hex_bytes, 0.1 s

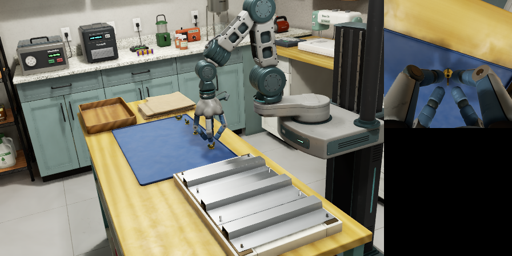R 19 592 1371, 0 100 0, -10 0 -99, 24, tips 0 -22 157, 22 0 157, 0 21 157, -21 0 157. Base. Camera 650, -3 37 93, 100 9 0

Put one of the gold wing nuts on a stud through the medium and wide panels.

7FF801832800800800DDC80081C7F27CF8007F88007DB7F38238007F3800800800
